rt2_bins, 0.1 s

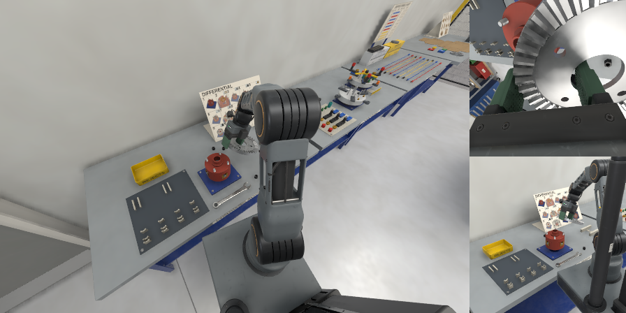R 469 -44 1056, -8 40 -91, 18 -90 -41, 67. Base. Camera 12 136 1564, 58 -25 -77, -39 -92 0

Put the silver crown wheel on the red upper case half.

0 126 138 128 128 128 128 100 128 128 128
